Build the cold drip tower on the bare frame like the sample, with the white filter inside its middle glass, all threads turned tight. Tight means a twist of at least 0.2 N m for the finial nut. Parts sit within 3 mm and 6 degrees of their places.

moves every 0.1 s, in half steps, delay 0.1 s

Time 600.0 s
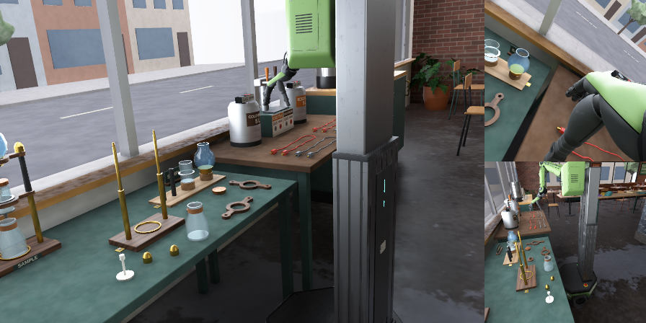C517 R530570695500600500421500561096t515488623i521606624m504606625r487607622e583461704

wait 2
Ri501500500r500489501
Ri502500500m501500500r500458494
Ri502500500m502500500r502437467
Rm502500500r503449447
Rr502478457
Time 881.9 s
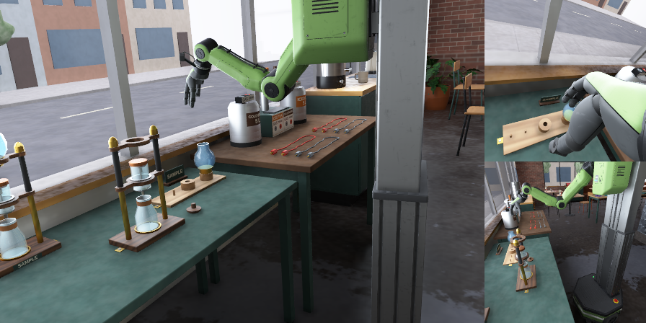C517 R445556636478597492471501596068t515505624i524588626m506588625r490540566e525539588

R501544499e501542499
R499538499e500540500
R499538499e500540500
R500540500e500540500
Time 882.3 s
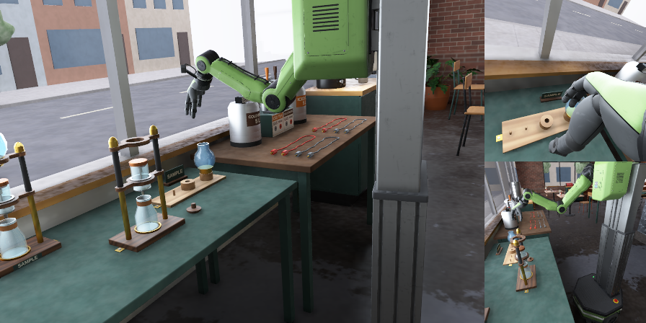C517 R445566636478597492471501596068t515505624i524588626m506588625r490540566e525548588

R500542500e500540500
R500540500e500540500
R500536500e500540500
R500538500e500540500
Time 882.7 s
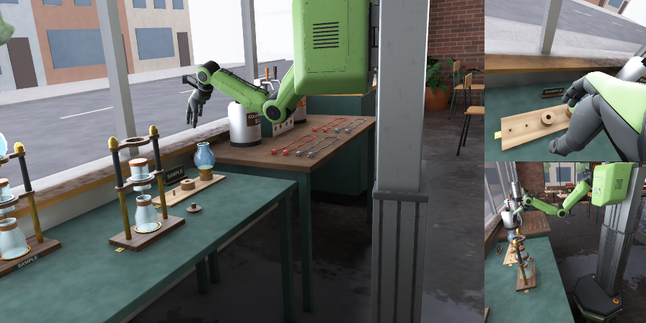C517 R445575636478597492471501596068t515505624i524588626m506588625r490540566e525557588

R500540500e500540500
R501542499e500540500
R501540499e500540500
R500538500e500540500
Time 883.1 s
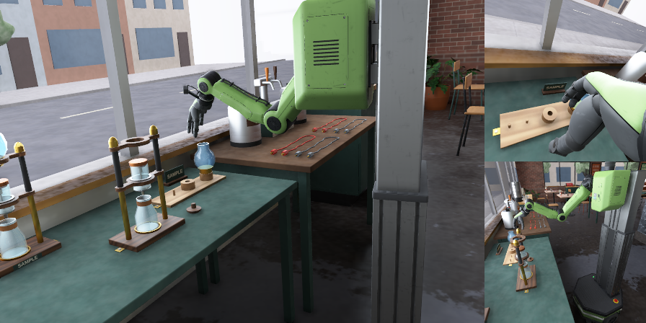C517 R445585636478597492471501596068t515505624i524588626m506588625r490540566e525568588

R500538500e500540500
R500538500e500540500
R500540500e500540500
R500540500e500540500
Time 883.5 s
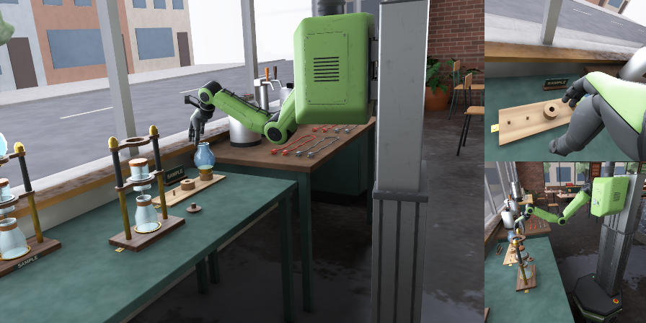C517 R445593636478597492471501596068t515505624i524588626m506588625r490540566e525575588

R499540499e500540500
R499538499e500540500
R500538500e500540500
R500538500e500540500
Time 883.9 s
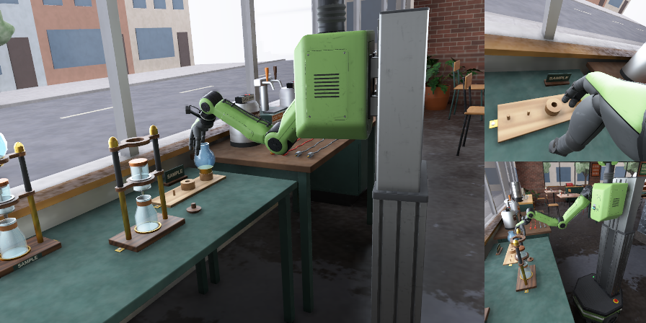C517 R445601636478597492471501596068t515505624i524588626m506588625r490540566e525584588

R500540500e500540500
R500540500e500540500
R500538500e500540500
R500532500e499538501
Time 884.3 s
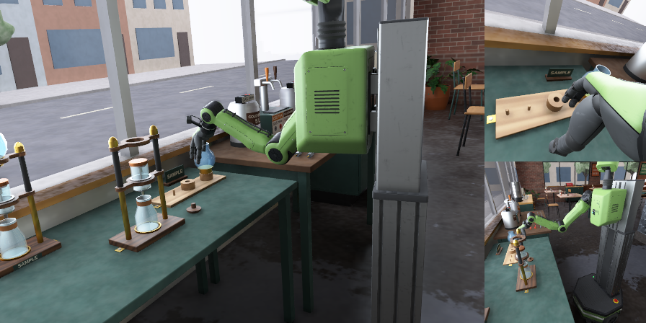C517 R445610636478597492471501596068t515505624i524588626m506588625r490540566e525592588

R500524500e496534502
R500514500e499520501
R500506500e500508500
hold
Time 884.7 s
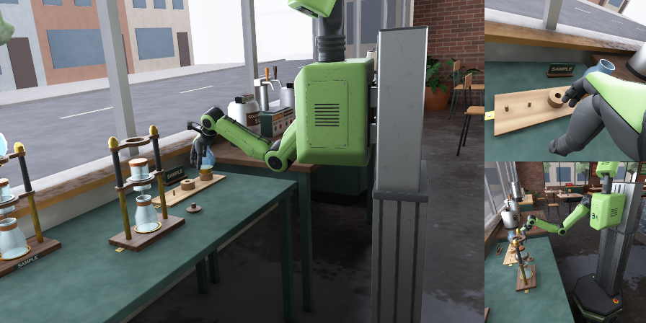C517 R445615637478597492471501596068t515505624i524588626m506588625r490540566e524599588

hold
R498496511501502501500
R496492526501504501500
R495484541503506503500
R496478555504506504500
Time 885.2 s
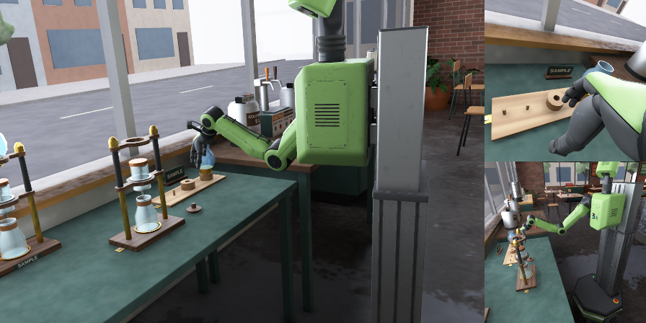C517 R444614639477597493472501596068t515505624i524588626m506588625r490540566e524598590

R495470568507508507500
R493464580507510507500
R493460588506512508500
R495460592506512511500
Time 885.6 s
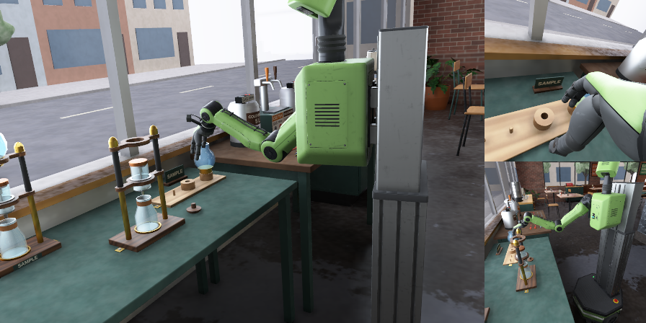C517 R443606656473596499479495598068t515505624i524588626m506588625r490540566e520588598

R498462595506512511500
R502466596506512511500
R512476591506512511500
R521486584505512510500
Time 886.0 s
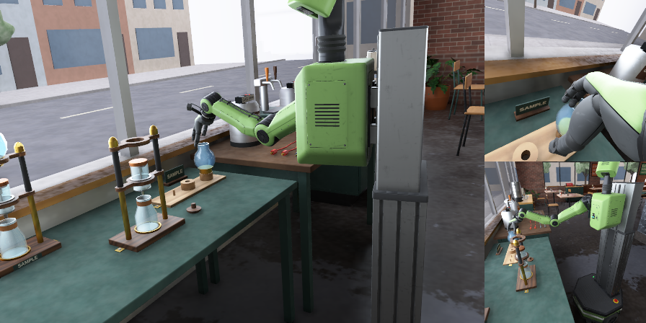C517 R442599677465594506489490599068t515505624i524588626m506588625r490540566e517575605

R525496571503510508500
R524504554505508507500
R517514529
R509520511501502501500
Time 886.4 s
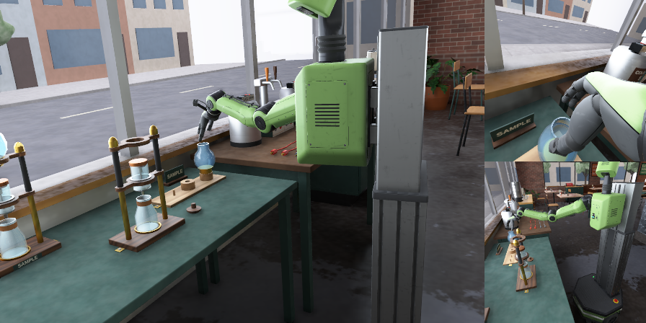C517 R446598691461591510496487599068t515505624i524588626m506588625r490540566e517569608

R504514501
hold
R500500500
R500500500
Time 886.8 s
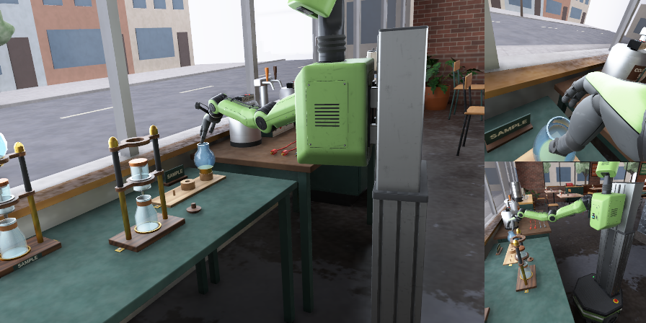C517 R447601692461591511497486599068t515505624i524588626m506588625r490540566e518569608

hold
hold
hold
R500510500
R500524500
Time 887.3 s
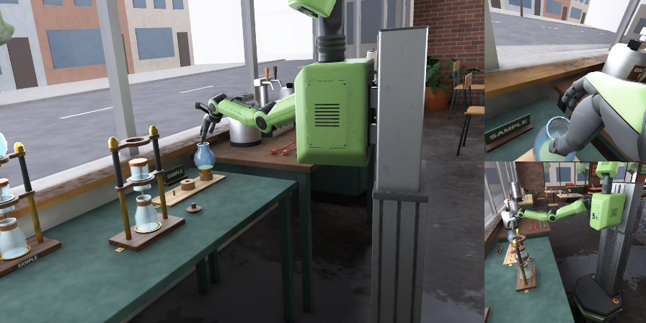C517 R447601692461591511497486599068t515505624i524588626m506588625r490540566e518569608

R500534500
R500538500
R500532500500500500500
R500524500
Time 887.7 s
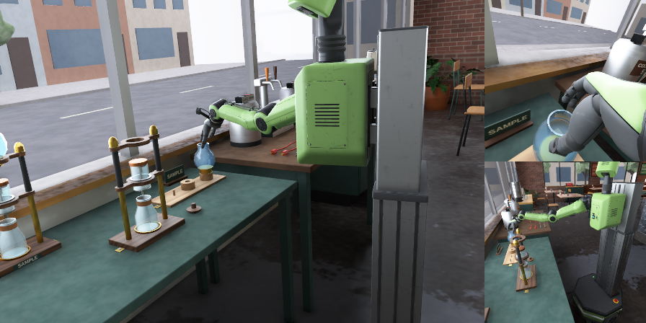C517 R447607692460591511496487599068t515505624i524588626m506588625r490540566e518570608

R500512500500500500500
hold
hold
Rt500505500i500496500m500496500
Rt500506500m500495500
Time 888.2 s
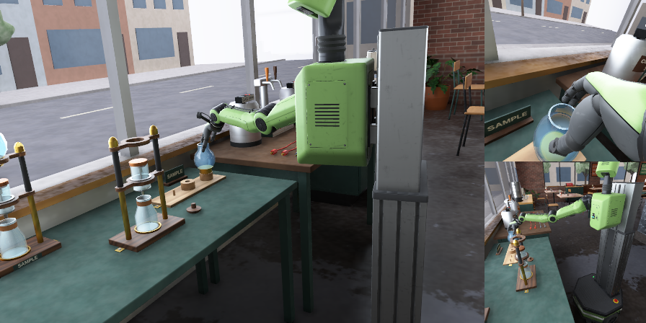C517 R447610692460591510496487599068t515505624i524588626m506588625r490540566e517570607

Ri500496500m500495500
Rt500505500i500495500m500495500
Rt500504500m500495500
Rt500504500i500495500m500495500
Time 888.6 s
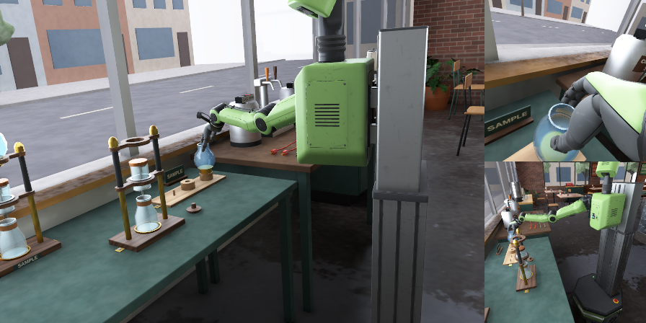C517 R447610692460591510496487599055t515512624i524582626m506581625r490540566e517570607

Rt500504500i500495500m500495500
Rt500504500i500495500m500495500
Rt500499500i500495500m500499500
Rt500505499i500497499m500498499
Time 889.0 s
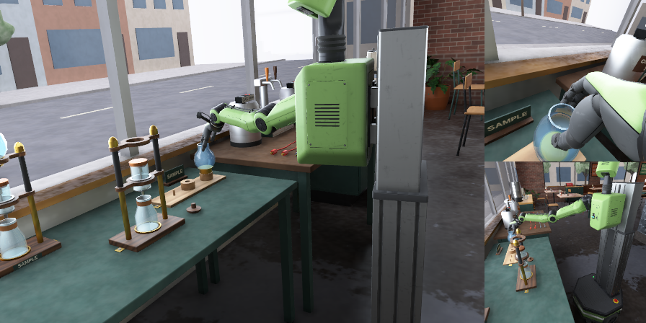C517 R447610692460591510496487599048t515514624i524577626m506577625r490540566e518570607

Rt501516498i499493499m500494498r500500497
Rt502526495i499490498m500489497
Rt502526495i499488498m500488497r500500497
Rt502526495i498486498m499486497r500500497
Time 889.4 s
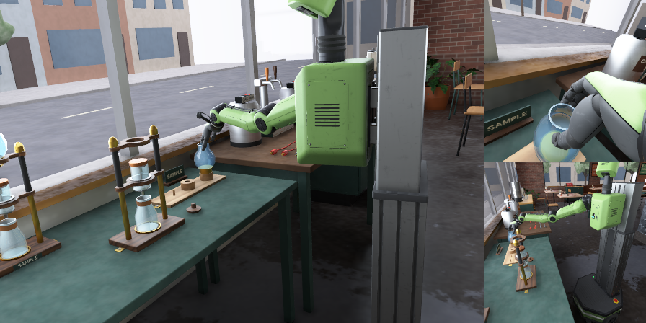C517 R447611692460591510496487599045t515516624i524577625m507576625r490540563e517570607

Rr500500497
Rt502526494r500500497
Rr500500497
R500498497
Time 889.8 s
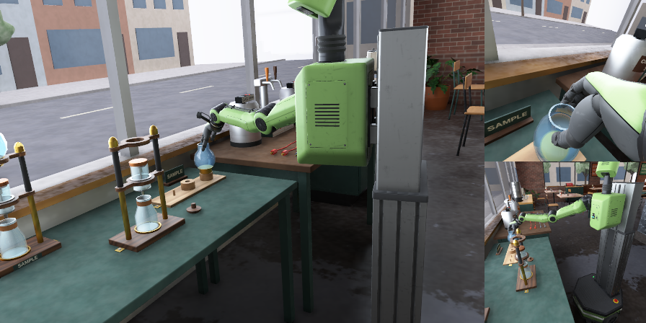C517 R447610692460591510496487599045t515516624i523576626m506576625r490540560e517570607

R500488497t501526494r500501498
R500474500
R499454501501502501500
R499442499r500501499
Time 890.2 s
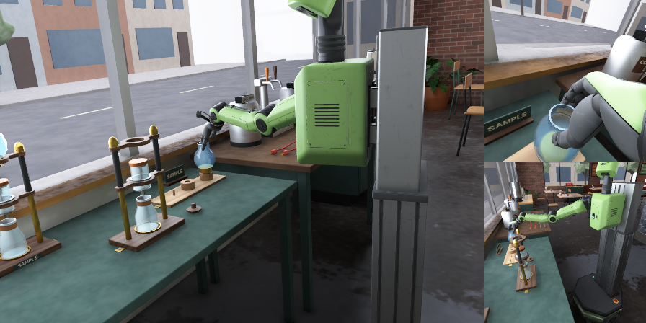C517 R447608692460591511496487599045t514516624i523576626m506576625r490541558e518571607

R495434493
R491432486500498500500
R480430468500494497500r500501499
R471428452500490497500
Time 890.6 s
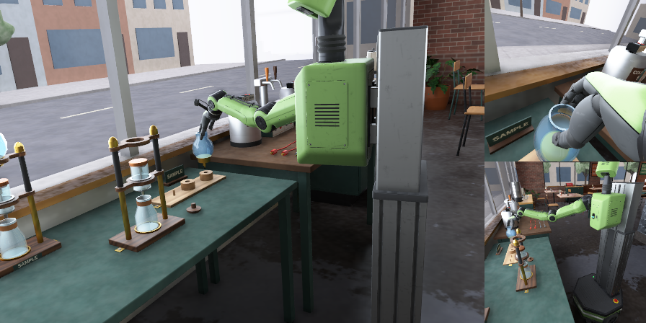C517 R446594690460591511496487599045t514516624i523576626m506576625r490542557e517568608

R463430440499488499500
R460434431499486499500
R460438428500486500500
R461440427500484500500
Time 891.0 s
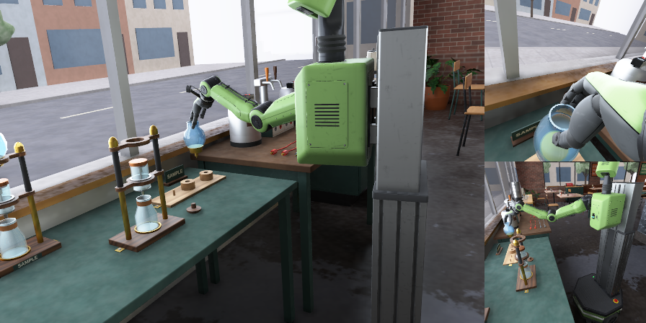C517 R438579677461592507487487598045t514516624i523576626m506576625r490543556e512568604

R462440425499484499500
R461442424500484500500
R462442423500484500500
R465442422500482500500
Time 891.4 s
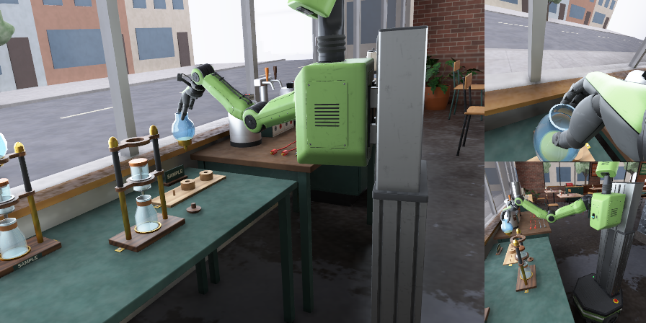C517 R430568663460592503477487596045t514516624i523576626m506576625r490543556e507567601

R465442422500482503500
R466442421500482503500
R468444420500482503500
R468444420500482503500
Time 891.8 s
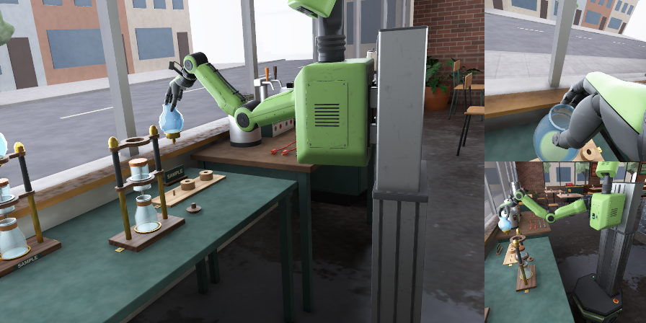C517 R423557646460591498464487592045t514516624i523576626m506576625r490543556e500564595

R468446420499482501500
R469444418500482503500
R473448416500480503500
R476452413501480501500
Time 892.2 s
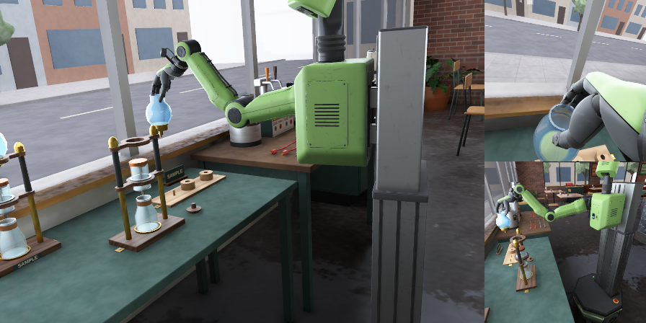C517 R416545628458591492452486586045t514516624i523576626m506576625r490543556e493559588

R476454411499480501500
R477456409499480501500
R480460406500480500500
R485466406500480500500
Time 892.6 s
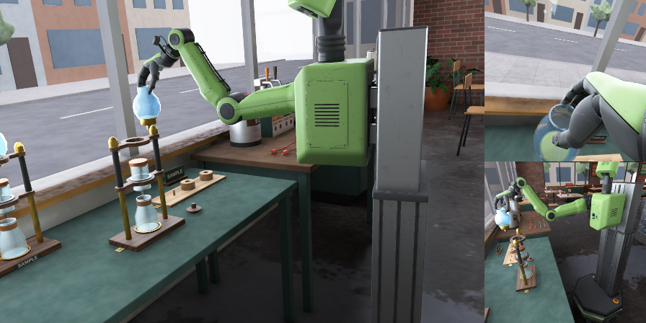C517 R410535609459590486440485578045t514516624i523576626m506576625r490543556e487554580

R489470404500480500500
R492474401500478500500
R498482398501478499500
R502488399500478497500
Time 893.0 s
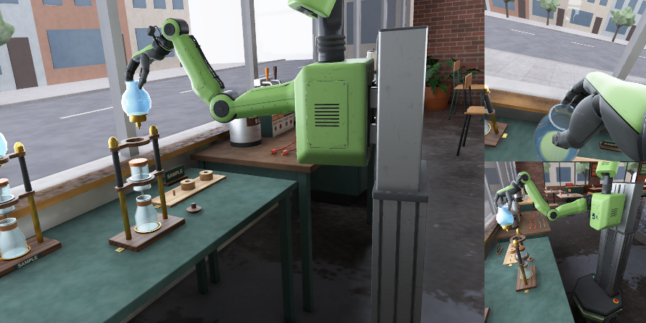C517 R408529588462590480428485568045t514516624i523576626m506576625r490543556e482551570

R505500408498480496500
R509512422499482499500
R507530450499488499500
R503542479499494499500
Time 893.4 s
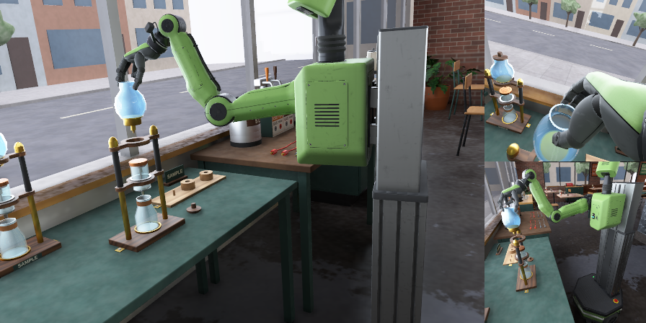C517 R409529569467591475418486556045t514516624i523576626m506576625r490543556e480553559

R501540496
R501526499500498500500
R501510499
hold
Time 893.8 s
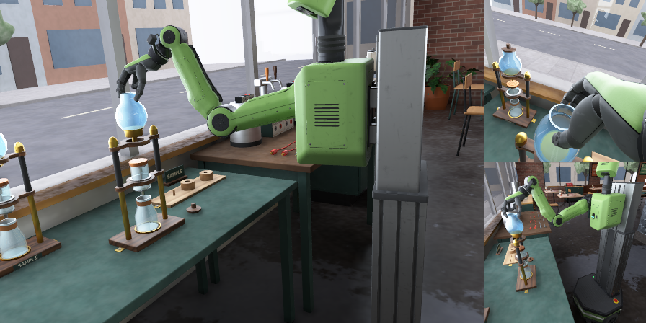C517 R409538566469591473416487553045t514516624i523576626m506576625r490543556e481560557

R501498499
hold
hold
hold
hold
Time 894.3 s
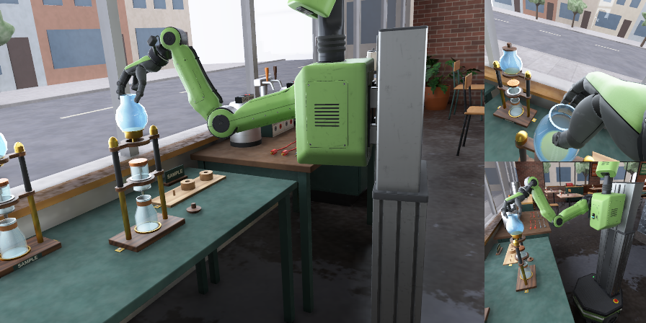C517 R409538566469591473416487553045t514516624i523576626m506576625r490543556e481561557

R501496499
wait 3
R500502500
R500508500500500497500
R500512500
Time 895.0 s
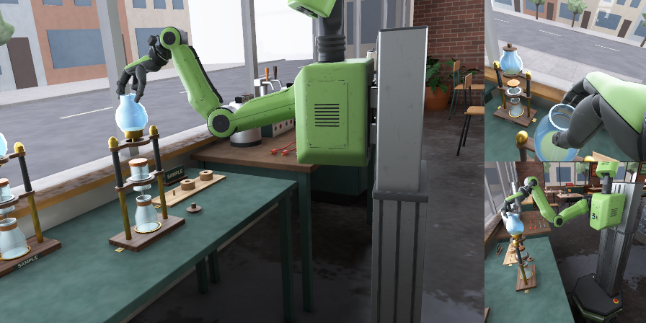C517 R409538566469591473416487553045t514516624i523576626m506576625r490543556e481561557

R500512500
R503512500
R503512500
hold
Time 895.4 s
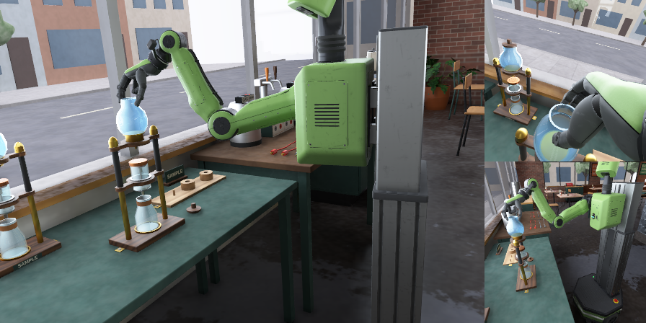C517 R409541566470591473416488553045t514516624i523576626m506576625r490543556e481563557

hold
hold
R500506497500500500500
R499514499
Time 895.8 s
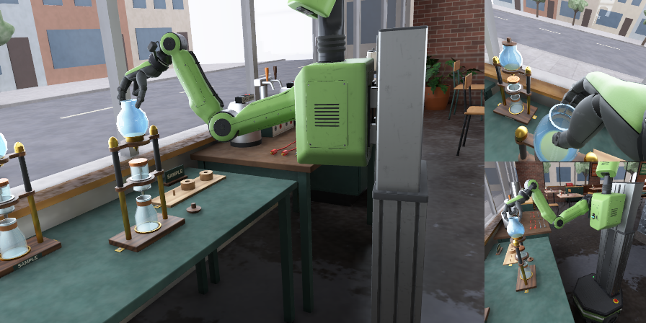C517 R409542566470591473416488553045t514516624i523576626m506576625r490543556e482563557

R500516500
R501512499
R501506499
hold
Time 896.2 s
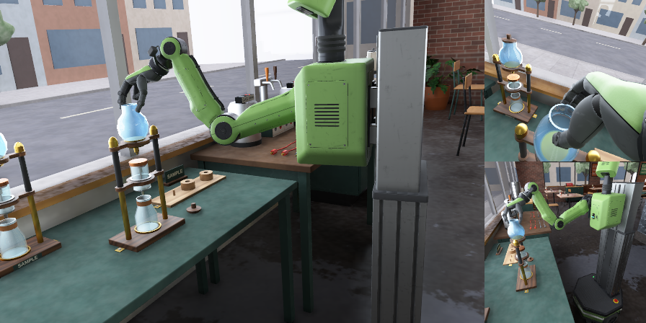C517 R409546566470591472416488553045t514516624i523576626m506576625r490543556e482566556

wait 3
Rt501515498i499493499m500493498
Rt500501500i500499500m500499500
Rt500499500i500501500m500501500
Rt500498500i500503500m500503500
Rt500497500i500504500m500504500
Rt501494500i500507500m500507500r500499502
